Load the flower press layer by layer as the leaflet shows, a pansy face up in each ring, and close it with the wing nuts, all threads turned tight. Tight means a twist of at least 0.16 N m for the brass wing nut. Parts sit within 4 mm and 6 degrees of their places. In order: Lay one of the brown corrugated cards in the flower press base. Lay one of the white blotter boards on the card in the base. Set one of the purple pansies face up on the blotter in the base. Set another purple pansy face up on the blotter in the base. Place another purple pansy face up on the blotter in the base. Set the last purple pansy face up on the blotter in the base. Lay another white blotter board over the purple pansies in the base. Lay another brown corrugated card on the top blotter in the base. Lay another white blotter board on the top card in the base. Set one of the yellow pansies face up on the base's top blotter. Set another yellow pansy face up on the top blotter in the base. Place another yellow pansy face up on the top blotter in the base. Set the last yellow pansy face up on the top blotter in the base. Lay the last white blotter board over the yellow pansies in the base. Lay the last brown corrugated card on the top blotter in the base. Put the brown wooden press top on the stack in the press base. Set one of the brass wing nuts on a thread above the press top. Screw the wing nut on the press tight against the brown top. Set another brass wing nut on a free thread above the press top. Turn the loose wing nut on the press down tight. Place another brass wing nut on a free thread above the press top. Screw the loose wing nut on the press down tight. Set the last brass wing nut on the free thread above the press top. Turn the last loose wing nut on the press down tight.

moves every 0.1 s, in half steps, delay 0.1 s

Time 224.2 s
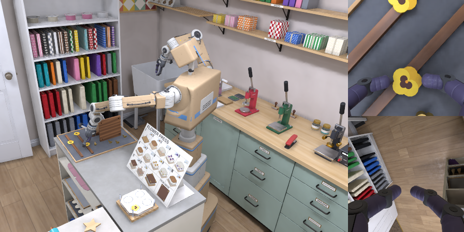C528 R478705819468590528526537411012t500485646i500514646e549631822 L367784676466594505515500599036t500526630i500474631e429690644

Lt500497500i500505500
Lt500501499i500503499
Lt500499498i500506497
Lt500498498i500507497
Lt500495498i500507497
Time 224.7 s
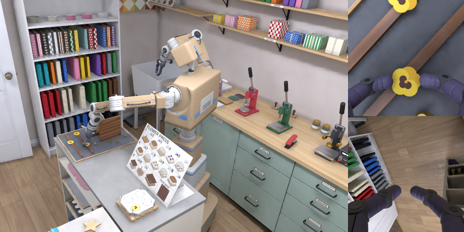C528 R478705819468590528526537411012t500485646i500514646e549631822 L367784676466594505515500599032t500526630i500476631e429690644

L504492501
L504486498
L505478489500498500500
L509468473
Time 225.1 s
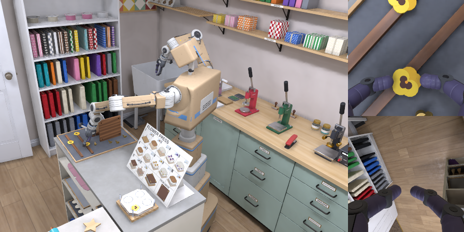C528 R478705819468590528526537411012t500485646i500514646e549631822 L367783676466594505515500599032t500526630i500477631e429689643

L516460449500496500500
L521454423500494500500
L525450402500492500500
L527448391500492500500
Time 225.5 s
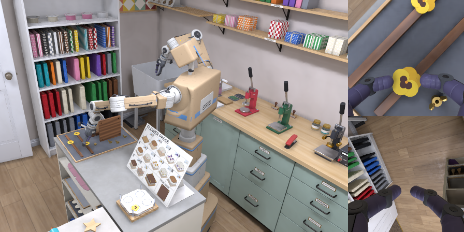C528 R478705819468590528526537411012t500485646i500514646e549631822 L369776665466594504512500599032t500526630i500477631e433685633

L526454400500492500500
L522462413499494499500
L517472439499496499500
L511482466500496500500
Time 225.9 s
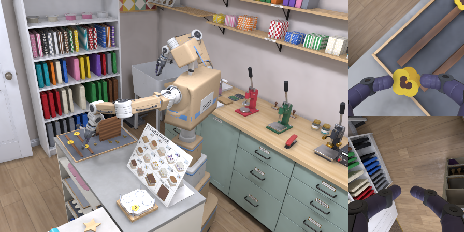C528 R478705818468590528526537411012t500485646i500514646e549631822 L374767644465594502507500600032t500526630i500477631e443684616

L505490486
L503494494
hold
hold
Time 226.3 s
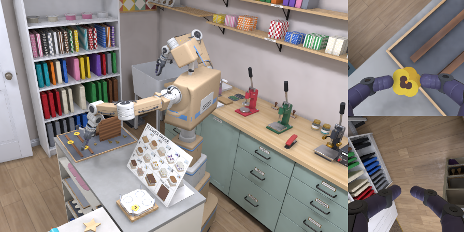C528 R478705819468590528526537411012t500485646i500514646e549631822 L375765639465594502505500600032t500526630i500477631e445684614

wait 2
L503496503
L502496504
L502496504
hold
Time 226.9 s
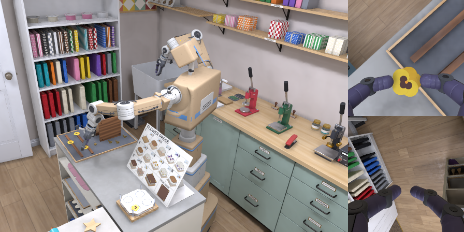C528 R478705819468590528526537411012t500485646i500514646e549631822 L375765639465594502505500600032t500526630i500477631e445684614

hold
hold
B498500507
B495500523
B492499540
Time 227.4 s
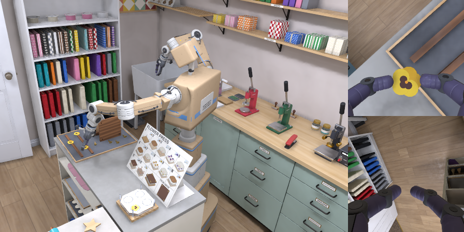C528 R477705818468591528526537411012t500485646i500514646e548631822 L375765638466594502505500600032t500526630i500477631e446684613

B489499553
B487499563
B486499567
B486499564
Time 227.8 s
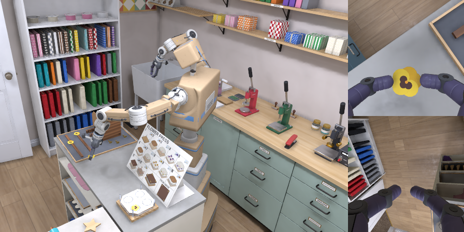C528 R466705803464590522541537417012t500485646i500514646e534631819 L396765608466594496487500599032t500526630i500477631e474684594

B488500559
B491500546
B493500531
L500496503499500499500 B497500514
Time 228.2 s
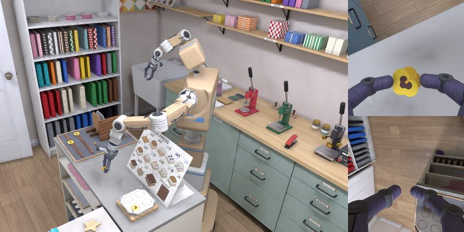C528 R459705790461590517553537423012t500485646i500514646e525631815 L418765587466594491473500596032t500526630i500477631e492684585

B498501513
B497504526
B495506543
L507498496 B494508555
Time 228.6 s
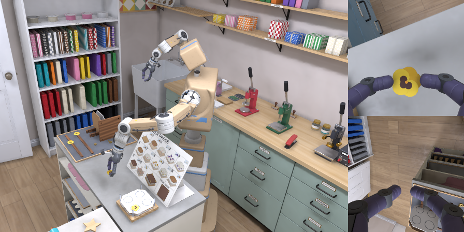C528 R454705782460591514558537427012t500485646i500514646e517631811 L429765576468594488466501594032t500526630i500477631e506684579

B493509564
B492509566
B493509562
B494508552
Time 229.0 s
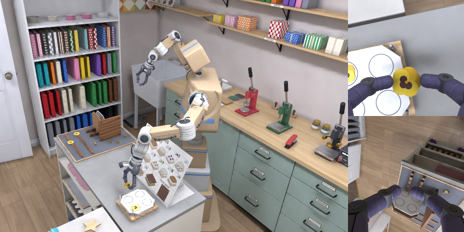C528 R447705761458590507569537438012t500485646i500514646e505631802 L456765554470594483451500587032t500526630i500477631e528684571

B495506539
B497503521
hold
hold
